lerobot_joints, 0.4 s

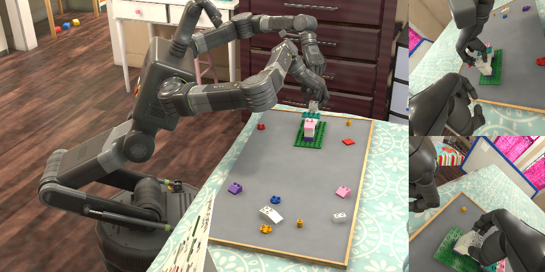R joints 134 37 -95 105 69 -91 86, 624 -158 117, 1 -1 -100, 94 -34 1, 25, tips 14 28 124, 24 68 125, 3 68 125, -10 43 56, -22 42 51. L joints 126 19 -87 67 119 -70 -28, 640 -8 135, -8 -2 -100, -22 97 0, 3, tips 18 -34 106, 18 -61 108, 7 -43 74, -10 -40 66, -22 -39 60. Torso joints 49. Base. Camera 147 -1902 1000, 4 87 -49, 100 -7 -5
{"right_j1.pos": 133.8, "right_j2.pos": 37.5, "right_j3.pos": -95.0, "right_j4.pos": 105.4, "right_j5.pos": 68.9, "right_j6.pos": -90.7, "right_j7.pos": 86.5, "right_grip.pos": 26, "right_thumb_x.pos": 14.3, "right_thumb_y.pos": 27.7, "right_thumb_z.pos": 124.0, "right_index_x.pos": 23.8, "right_index_y.pos": 68.0, "right_index_z.pos": 124.8, "right_middle_x.pos": 3.5, "right_middle_y.pos": 67.5, "right_middle_z.pos": 124.8, "right_ring_x.pos": -10.1, "right_ring_y.pos": 43.1, "right_ring_z.pos": 55.9, "right_little_x.pos": -21.8, "right_little_y.pos": 41.5, "right_little_z.pos": 51.2, "left_j1.pos": 126.3, "left_j2.pos": 19.2, "left_j3.pos": -86.7, "left_j4.pos": 67.3, "left_j5.pos": 118.9, "left_j6.pos": -70.0, "left_j7.pos": -28.1, "left_grip.pos": 3, "left_thumb_x.pos": 17.8, "left_thumb_y.pos": -33.7, "left_thumb_z.pos": 106.3, "left_index_x.pos": 18.3, "left_index_y.pos": -60.8, "left_index_z.pos": 108.2, "left_middle_x.pos": 6.5, "left_middle_y.pos": -43.1, "left_middle_z.pos": 73.9, "left_ring_x.pos": -9.8, "left_ring_y.pos": -40.1, "left_ring_z.pos": 66.1, "left_little_x.pos": -21.6, "left_little_y.pos": -38.8, "left_little_z.pos": 59.8, "t1.pos": 49.3, "forward.pos": 0.0, "left.pos": 0.0, "turn_left.pos": 0.0}

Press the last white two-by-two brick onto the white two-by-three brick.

{"right_j1.pos": 132.8, "right_j2.pos": 37.4, "right_j3.pos": -95.6, "right_j4.pos": 105.7, "right_j5.pos": 68.0, "right_j6.pos": -90.3, "right_j7.pos": 87.0, "right_grip.pos": 11, "right_thumb_x.pos": 19.0, "right_thumb_y.pos": 67.4, "right_thumb_z.pos": 105.4, "right_index_x.pos": 21.8, "right_index_y.pos": 49.1, "right_index_z.pos": 118.7, "right_middle_x.pos": 4.8, "right_middle_y.pos": 46.5, "right_middle_z.pos": 115.9, "right_ring_x.pos": -10.2, "right_ring_y.pos": 43.4, "right_ring_z.pos": 55.7, "right_little_x.pos": -21.1, "right_little_y.pos": 40.7, "right_little_z.pos": 52.0, "left_j1.pos": 126.3, "left_j2.pos": 19.0, "left_j3.pos": -86.7, "left_j4.pos": 66.9, "left_j5.pos": 119.0, "left_j6.pos": -70.2, "left_j7.pos": -28.3, "left_grip.pos": 3, "left_thumb_x.pos": 17.9, "left_thumb_y.pos": -33.7, "left_thumb_z.pos": 106.3, "left_index_x.pos": 18.5, "left_index_y.pos": -60.5, "left_index_z.pos": 107.5, "left_middle_x.pos": 6.5, "left_middle_y.pos": -43.2, "left_middle_z.pos": 74.0, "left_ring_x.pos": -9.9, "left_ring_y.pos": -40.0, "left_ring_z.pos": 66.1, "left_little_x.pos": -21.7, "left_little_y.pos": -39.4, "left_little_z.pos": 59.2, "t1.pos": 48.6, "forward.pos": 0.0, "left.pos": 0.0, "turn_left.pos": 0.0}
